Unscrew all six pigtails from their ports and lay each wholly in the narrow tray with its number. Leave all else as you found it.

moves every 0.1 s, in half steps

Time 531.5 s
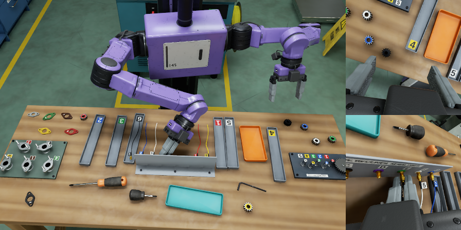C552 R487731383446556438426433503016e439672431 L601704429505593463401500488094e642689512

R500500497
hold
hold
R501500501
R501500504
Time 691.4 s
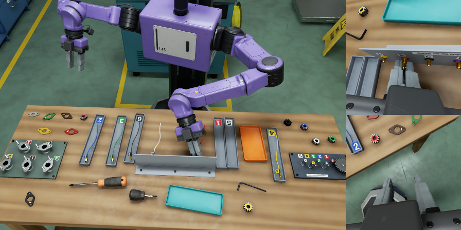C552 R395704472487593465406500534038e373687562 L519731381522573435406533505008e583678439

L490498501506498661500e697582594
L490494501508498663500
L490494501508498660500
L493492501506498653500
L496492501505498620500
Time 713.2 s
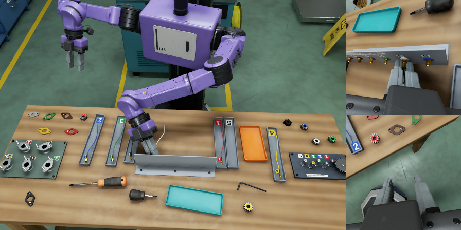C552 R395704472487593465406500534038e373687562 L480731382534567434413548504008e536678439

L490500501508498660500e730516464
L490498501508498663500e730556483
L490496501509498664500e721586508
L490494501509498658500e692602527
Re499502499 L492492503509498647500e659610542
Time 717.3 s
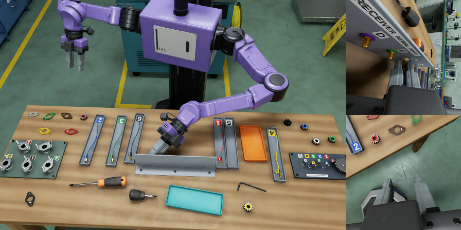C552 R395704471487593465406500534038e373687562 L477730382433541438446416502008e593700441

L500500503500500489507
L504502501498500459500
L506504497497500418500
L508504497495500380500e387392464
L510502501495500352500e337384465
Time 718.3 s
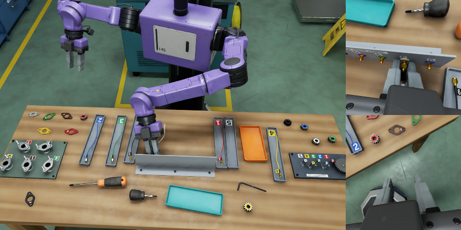C552 R395704471487593465406500534038e373687562 L480732382526571435407537504015e545676437

L506488506495500380500
L501488504497500418500
L500492503497500455500
L501496501497500480485
L499498501499500510500
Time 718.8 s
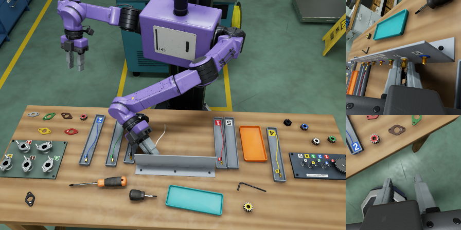C552 R395704471487593465406500534038e373687562 L480731382559545434441581503008e524681445

L497500500500500540500
L494502500502500583500e603458461
L492502500505498620500e661464448
L490502501506498647500
L490500501509498661500e733514461
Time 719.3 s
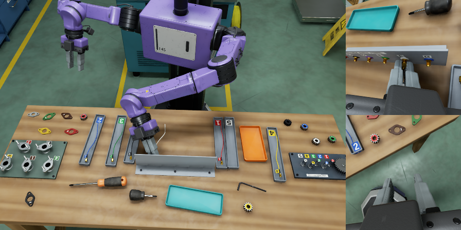C552 R395704472487593465406500534038e373687562 L479731382528570434408540504008e544676438

L490498501509498667500e738550482
L490496501509498667500e726586505
L490494501508498663500e700606526
Re499500499 L490492501508498651500e661616539
L494494503509500616500
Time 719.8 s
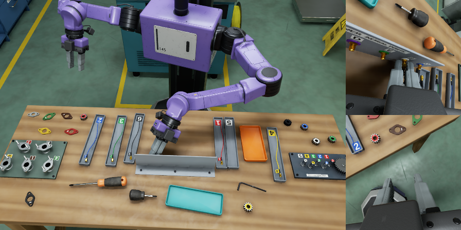C552 R395704472487593465406500534038e373687562 L477731382449558437423437504008e585690438

L496496504507500578500
L497498503504500541500
L497498503501500516510
L500500503500500486507
L503500503498500456500
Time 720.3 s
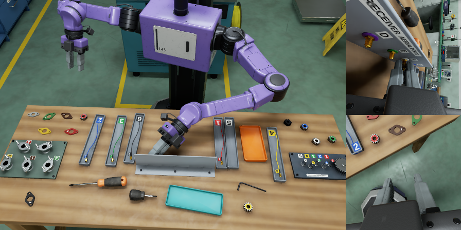C552 R395704471487593465406500534038e373687562 L477730382433540438447415502008e593699441

L504502501497500415500
L507502501497500378500e382392465
L510502501495502352500
L513502504496502336500e295394482
L513498504495502329500e268418504
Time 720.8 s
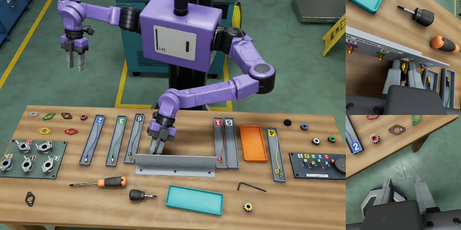C552 R395704471487593465406500534038e373687562 L478732382477573436404472503015e572681435

L513494504495500329500e254454526
L513490504494500333500e257492546
L510488504494500344500e284528559
L506486506495500380500e339540554
L503488506497500418500
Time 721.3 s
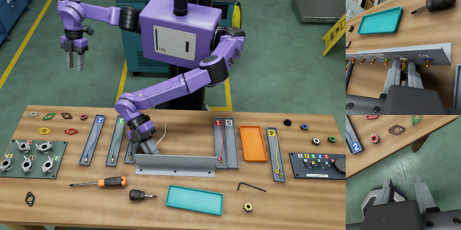C552 R395704471487593465406500534038e373687562 L480732382550556434428569503015e530678442

hold
L501496504498500479500
L501498501
hold
hold
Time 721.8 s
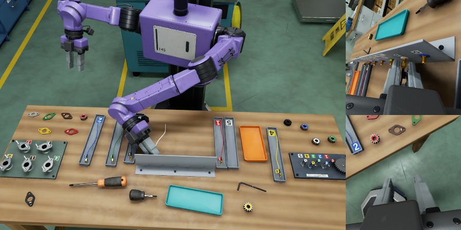C552 R395704471487593465406500534038e373687562 L480731382560544433443582502015e523681445

hold
L497500500500500520485
L497500500502500544500
L496500499503500585500e604456460
L493502499505500620500e662462447
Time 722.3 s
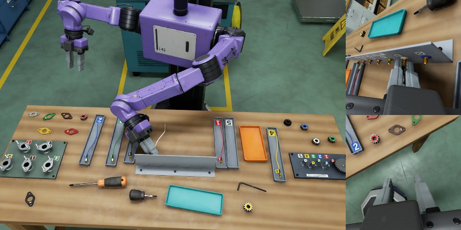C552 R395704472487593465406500534038e373687562 L480731382551554433429570503008e529678443

L492502500506498647500
L489500500508498663500e735514459
L489498500509498667500e739548481
L490496501509498667500e725582503
L490494501508498660500e701602525
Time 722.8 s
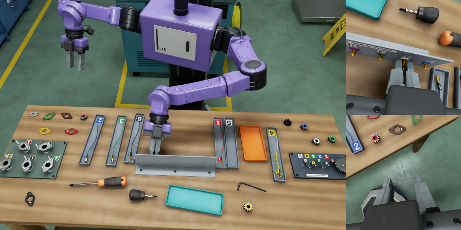C552 R395704472487593465406500534038e373687562 L478731382478573436403475505008e571680436

L490494501508498648500e660614535
L494494503508500615500e608602536
Re501498501 L496496504506500579500
L497498503504500544500
L497498503503500520510
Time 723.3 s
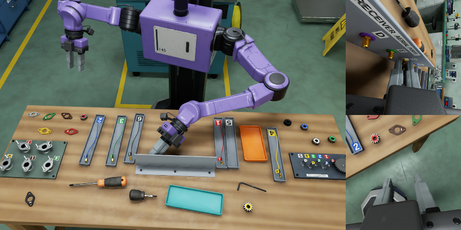C552 R395704471487593465406500534038e373687562 L477730382434541437446416502008e593698441

L500500503501502490507
L503502503500500463500
L506502500497500421500
L508504500495500383500e390392467
L508502500495500354500
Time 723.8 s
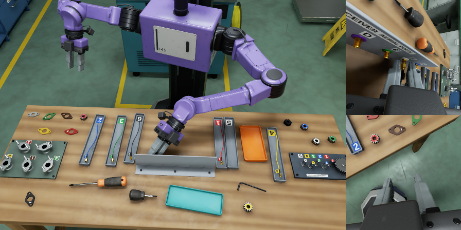C552 R395704471487593465406500534038e373687562 L477731382447557437425434503015e586689438

L511502503495500337500e296388481
L513498504496500330500e268412501
L513494504495500329500e251448524
L511490506495500332500e256488545
L509488506494500342500e277530557
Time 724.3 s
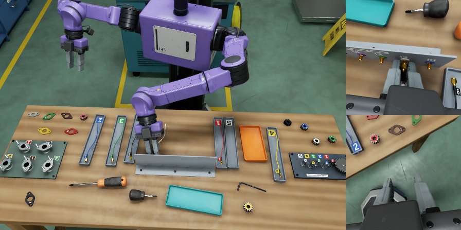C552 R395704471487593465406500534038e373687562 L480732382524572435406535504015e546674438

L506488506494500376500
L503490506495500414500
L501492504497498452500
L501496501498498479485
L499498501499500507500
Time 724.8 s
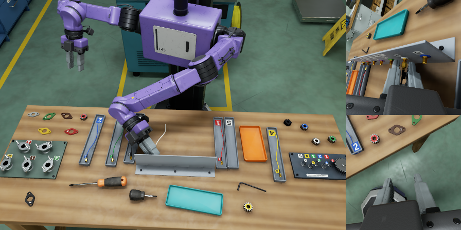C552 R395704471487593465406500534038e373687562 L480731382560545434441581502013e523680445

L497500500502500535500
L496502499502500578500e599458463
L493502499505500617500
L492502500505500646500e708472447
L489500500506500661500
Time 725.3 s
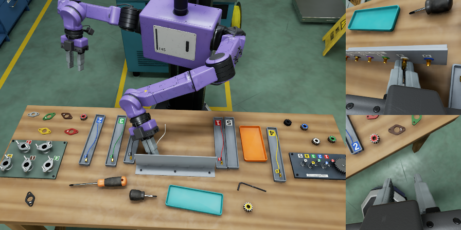C552 R395704472487593465406500534038e373687562 L479731382529569434409542504008e542674439

L490498501508498665500e739544478
L490496501509498667500e731580500
L490494501509498661500e704608519
L490492501511498651500
L494494503509500619500
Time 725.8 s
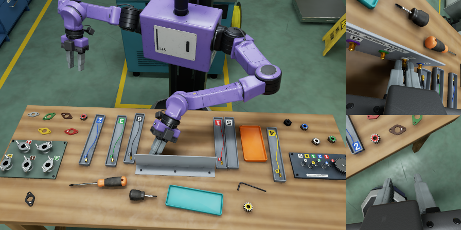C552 R395704472487593465406500534038e373687562 L477731382457564436415447504008e585688438

L496494504506500582500
L499496504504500547500
L499498504503500523510
L500500503500500494507
L503500503500500466500
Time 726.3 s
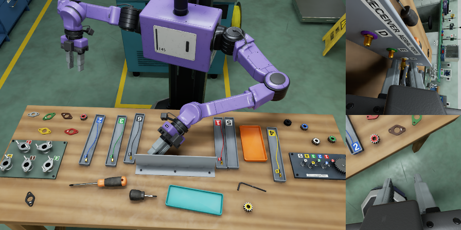C552 R395704471487593465406500534038e373687562 L476730383432540438448415502015e593698441

L504502499498500425500
L507502499497500387500e391390468
L508504500497500356500
L513502504495500337500e301386482
L514498506495500332500e271410501
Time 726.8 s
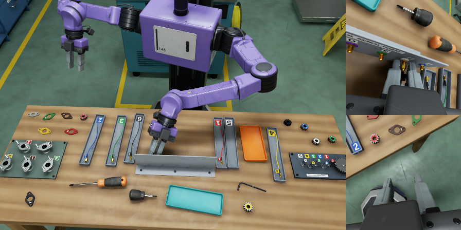C552 R395704471487593465406500534038e373687562 L478732382473572436406467503015e573679436

L514494506495500329500e254446524
L513492504494500333500e256488542
L510490504494500339500e271528558
L504488504495500371500e323546556
L500488506495500411500e381546543
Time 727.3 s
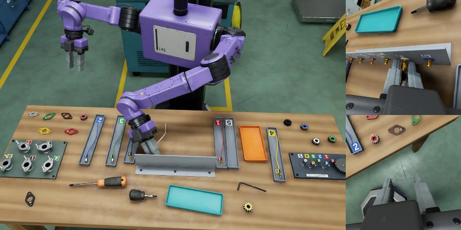C552 R395704471487593465406500534038e373687562 L480732382549557434426567503015e531676442

L500490506497500449500
L501496504497500475485
L500498500500500506500
L497500500500500534500
L496502499502500578500e595456464
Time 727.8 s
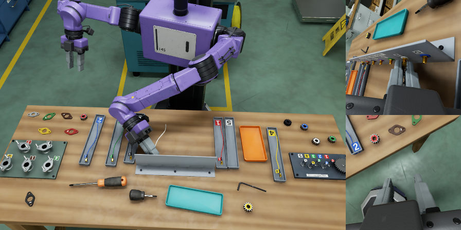C552 R395704471487593465406500534038e373687562 L480731383557548434437578503008e525679445

L492502500505498615500
L490502499505498643500e701468448
L489500500508498657500e728500458
L490498501508498663500e739538475
L490496501509498664500e729574496
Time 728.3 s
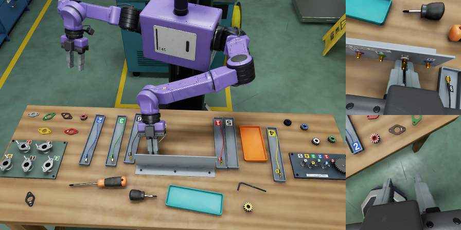C552 R395704472487593465406500534038e373687562 L479731382498576435400501505008e560674436

L490494501509498661500e704600516
L490492501509498653500e670618530
L493494504508498620500
L496496504506500582500
L497498503504500544500
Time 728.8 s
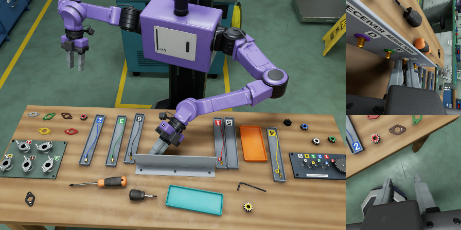C552 R395704471487593465406500534038e373687562 L477731382437546437439420503008e591694440

L499498504
hold
hold
hold
hold
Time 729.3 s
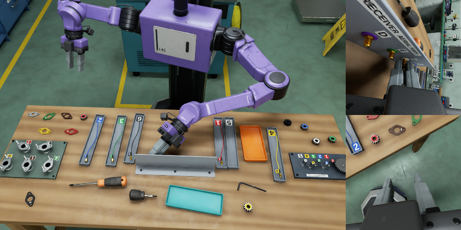C552 R395704471487593465406500534038e373687562 L477730382433541438447416502008e593696441

L500500503500502483510
L503500503498500459507
L504502501497500418500
L508504500495500380500e380388471
L511504500495500352500
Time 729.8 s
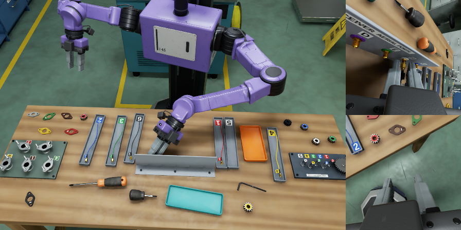C552 R395704471487593465406500534038e373687562 L477731382449559437423437503015e585686438

L511502503495500337500e293392490
L513498504495500332500e267422508
L511494506495500332500e254460529
L511490506495500335500e261502548
L509490506495500346500e282540557
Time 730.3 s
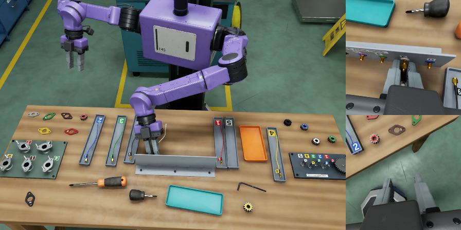C552 R395704471487593465406500534038e373687562 L480732382526571435407538504015e544672439

L506488506495500380500
L501490504495500419500
L501492504497500455500
L500496503499500482485
L499498501500500511500
